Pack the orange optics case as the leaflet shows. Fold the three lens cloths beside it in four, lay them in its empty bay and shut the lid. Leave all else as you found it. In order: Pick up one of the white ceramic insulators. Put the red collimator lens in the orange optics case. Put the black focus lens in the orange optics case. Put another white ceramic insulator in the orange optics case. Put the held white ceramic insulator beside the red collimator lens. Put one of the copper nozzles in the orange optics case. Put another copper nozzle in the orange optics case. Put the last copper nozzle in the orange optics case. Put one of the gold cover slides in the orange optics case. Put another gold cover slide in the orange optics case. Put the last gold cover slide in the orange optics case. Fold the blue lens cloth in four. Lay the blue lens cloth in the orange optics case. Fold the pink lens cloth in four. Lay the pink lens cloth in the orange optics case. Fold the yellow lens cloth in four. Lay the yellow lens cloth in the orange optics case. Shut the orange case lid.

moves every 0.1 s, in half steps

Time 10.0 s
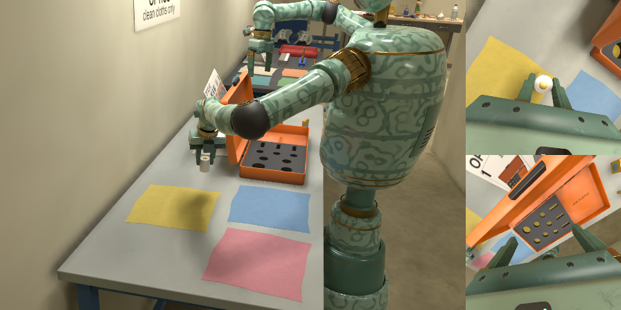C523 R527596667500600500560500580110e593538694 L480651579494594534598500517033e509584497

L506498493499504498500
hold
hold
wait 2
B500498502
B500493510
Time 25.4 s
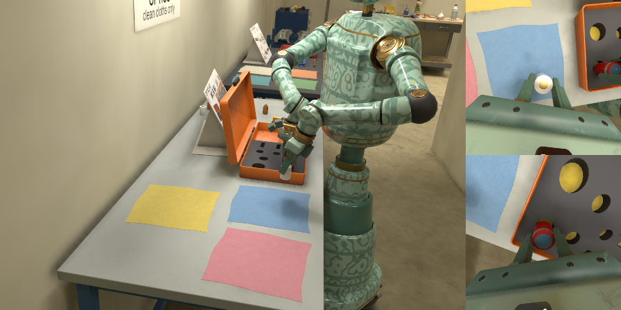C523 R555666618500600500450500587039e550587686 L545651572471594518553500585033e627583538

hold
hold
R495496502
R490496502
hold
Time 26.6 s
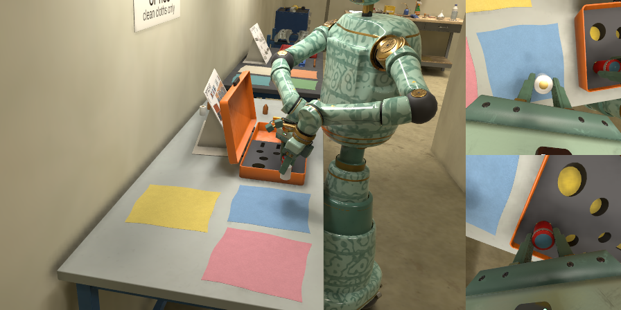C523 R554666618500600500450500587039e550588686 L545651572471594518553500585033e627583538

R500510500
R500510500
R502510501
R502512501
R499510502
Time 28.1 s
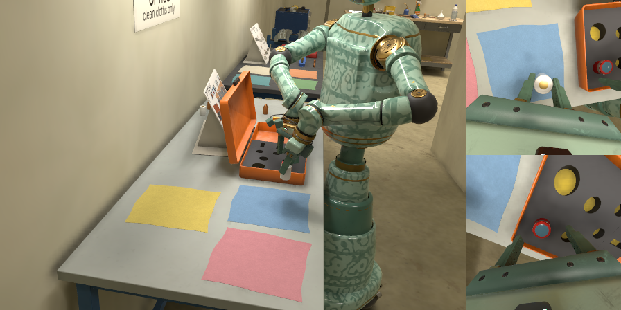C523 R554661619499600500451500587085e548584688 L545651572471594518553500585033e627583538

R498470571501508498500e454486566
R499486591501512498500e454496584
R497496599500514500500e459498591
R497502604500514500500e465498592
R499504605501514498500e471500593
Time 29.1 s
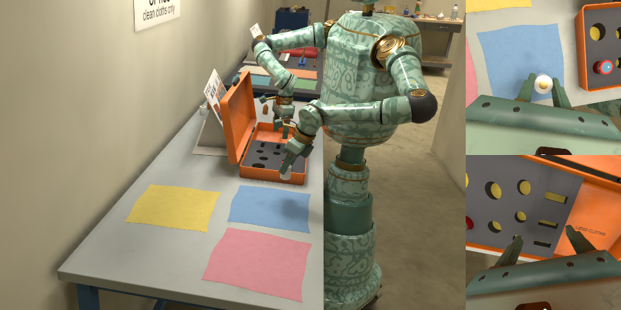C523 R552658673500600499474501597086e533581736 L545651572471594518553500585033e627583538

R497504604503514499500
R500502603503514499500
R500502603500514500500
R499502605500514500500
R500502603503516499500
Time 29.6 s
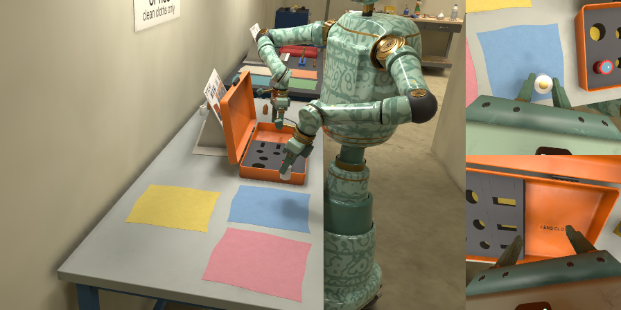C523 R552658698499600499486501599086e539577765 L545651572471594518553500585033e627583538

R501502601503520499500
R501502601500522500500
R503502602500524500500
R505502603503526499500
R503500602503528499500
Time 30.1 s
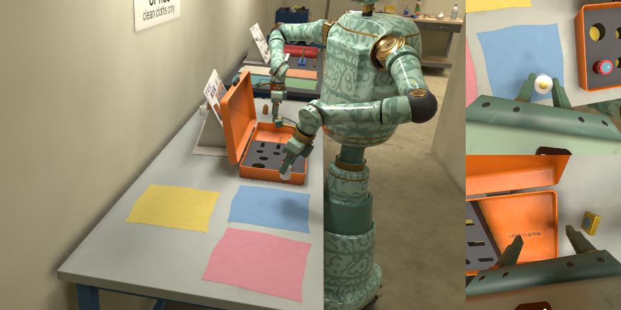C523 R553659728500600499510501600086e558573791 L545651572471594518553500585033e627583538

R498500602502530501500
R492500601501530503500
R486500600501530503500
R475498599502530501500
R467498598504530502500
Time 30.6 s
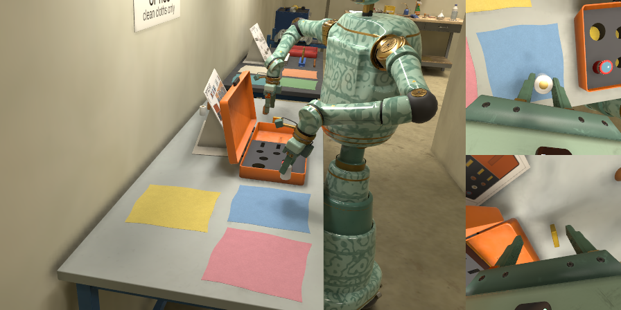C523 R550659753499600500535501594086e584568806 L545651572471594518553500585033e627583538

R462500595503528504500
R459500591502526505500
R457500590504522504500
R454500589504520504500
R453502581504518504500
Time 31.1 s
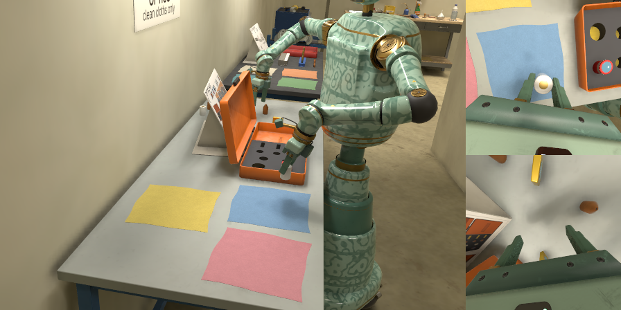C523 R537659780495600503557500582086e593566809 L545651572471594518553500585033e627583538

R454502578504514504500
R456502574504510504500
R453502572504510506500
R454504571504510506500
R452504570504508504500
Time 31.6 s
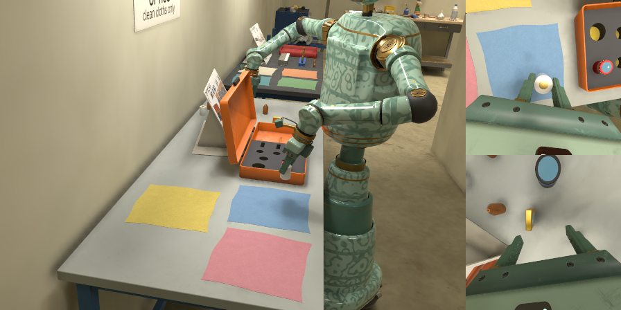C523 R524660801492599507565500576086e589566808 L545651572471594518553500585033e627583538

R451504572504506504500
R451504572504508504500
R454504571504508504500
R454504569504508504500
R461502556504506504500
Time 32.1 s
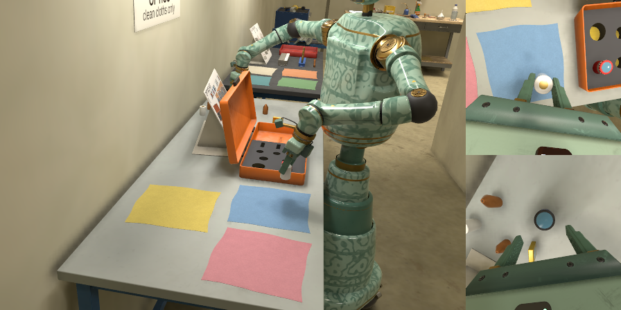C523 R512661818489599510570500571086e579569804 L545651572471594518553500585033e627583538

R471502539504504504500e469500487
R486500520e479496492
Re492500498
R502500501
hold
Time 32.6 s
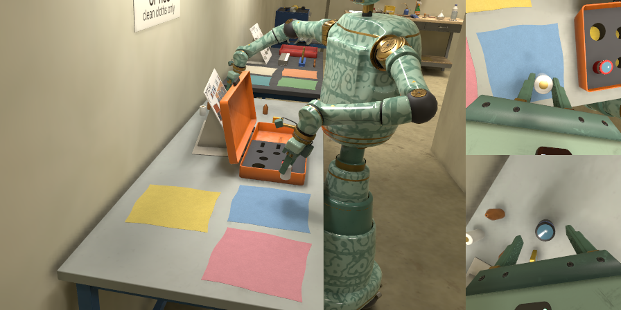C523 R509661824488598512571500570086e575569802 L545651572471594518553500585033e627583538

R500502500500500500486
R502508501
R503516499
R503528499
R504536500
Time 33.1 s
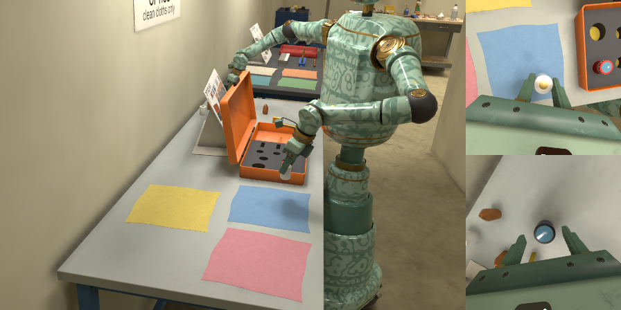C523 R509665824488598512571500570072e573570802 L545651572471594518553500585033e627583538

R504538500
R504536500
R503530499
R502520501
R500510500
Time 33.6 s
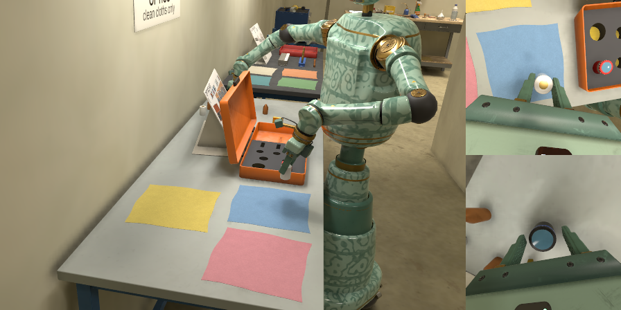C523 R510674824488599512571500570072e570575799 L545651572471594518553500585033e627583538

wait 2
R502498501500500500460
R502498501500500500460
R500500500500500500460
R500500500500500500460
R500500500500500500490
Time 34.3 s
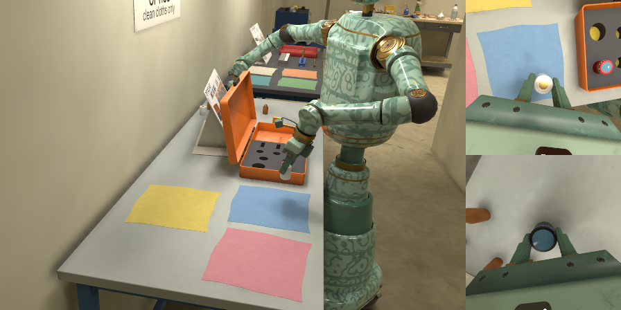C523 R510674824488599512571500570047e569575799 L545651572471594518553500585033e627583538

R500500500500500500490
R500500500500500500490
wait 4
R500486500
R500468500
R502448501
R504434497
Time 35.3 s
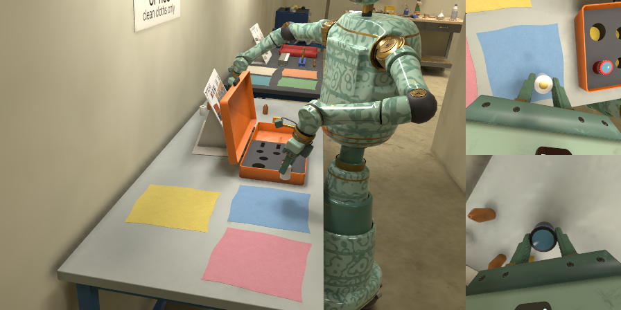C523 R509670824488598512571500570047e572572801 L545651572471594518553500585033e627583538

R511434487
R519442471498496499500
R536464446497494496500
R550486422496492496500
R557498412494490495500
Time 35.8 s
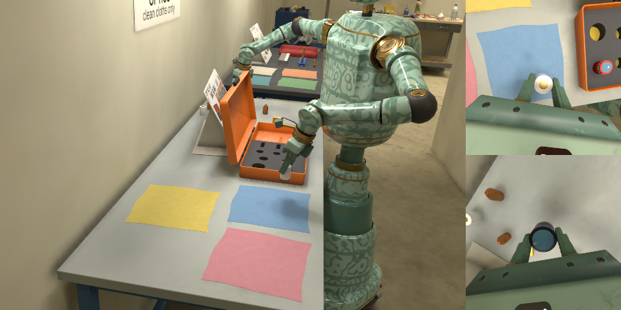C523 R517656813489599511568500573047e586567807 L545651572471594518553500585033e627583538

R558502411495490493500
R558502411495490493500
R558502411495490493500
R558502411494488495500
R556502410494486495500
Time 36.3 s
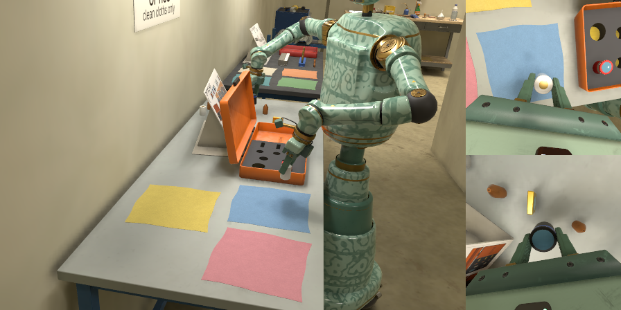C523 R532657789493600506561500579047e593566809 L545651572471594518553500585033e627583538

R553500408496484494500
R551502407496482494500
R549502406496478494500
R547502405496476494500
R543500405496474496500
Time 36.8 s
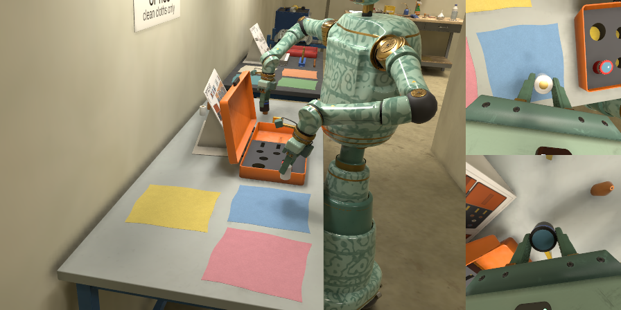C523 R544657766496600503547499588047e589566808 L545651572471594518553500585033e627583538

R539500403497472496500
R531500402497470496500e426512474
R523500400499468497500e410512462
R512496399499468497500
R509498397499470497500
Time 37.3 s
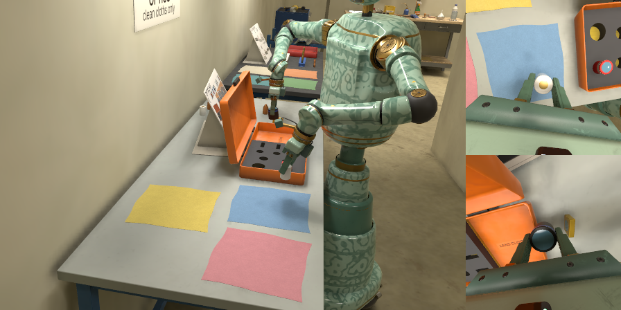C523 R552658739499600501521500598047e568570799 L545651572471594518553500585033e627583538

R499498399498470499500
R493498398499472502500
R487498397499474502500
R481498399498476504500
R480498401498480504500
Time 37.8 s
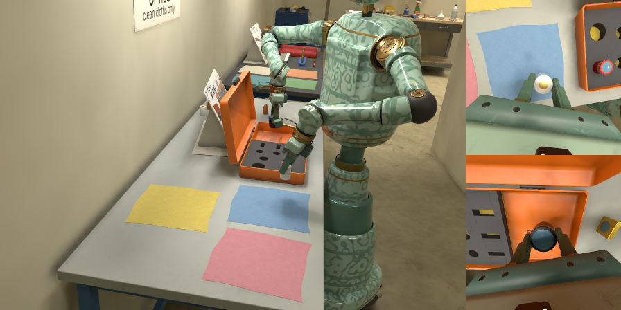C523 R550658709498600500493500600047e544575775 L545651572471594518553500585033e627583538

R478498400498482504500
R476498401497484505500
R474498400497484505500
R473498402497486505500
R473496402496486507500
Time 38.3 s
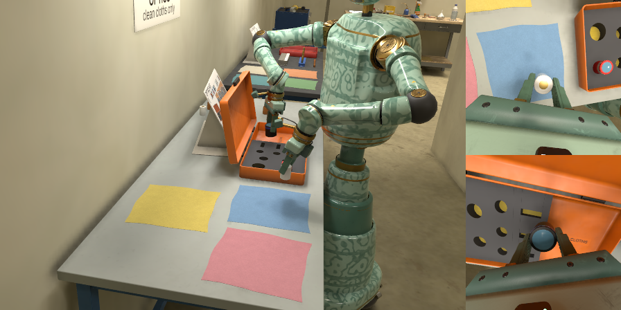C523 R543658682495600499477500597047e533578748 L545651572471594518553500585033e627583538

R471496401496486507500
R471498401496486507500
R470498403496486507500
R472498403497486505500
R470496403497486505500
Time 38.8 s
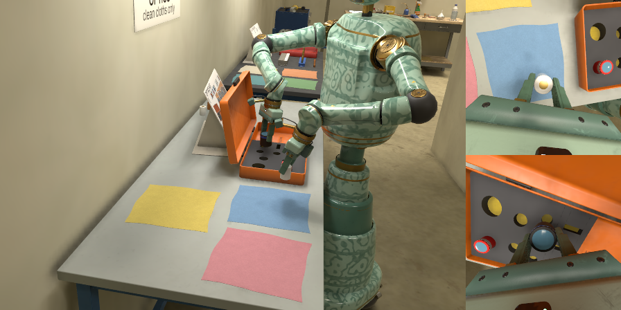C523 R536658654490599496465500593047e532578724 L545651572471594518553500585033e627583538

R471498401496486507500
R471498401496486507500
R471500405496486507500
R475506416496488507500
R478512433497490505500
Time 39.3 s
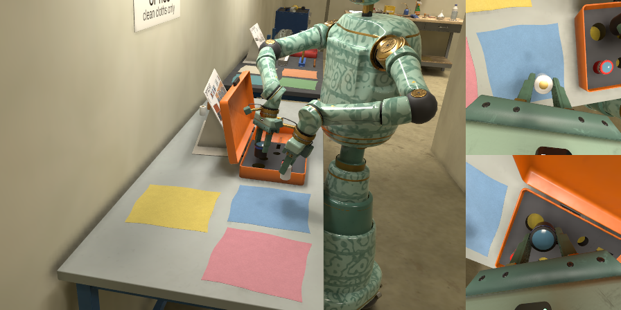C523 R529659630486599493454500589047e539580700 L545651572471594518553500585033e627583538

R485518463
R494520490
R496512503
R496504504
R498500504
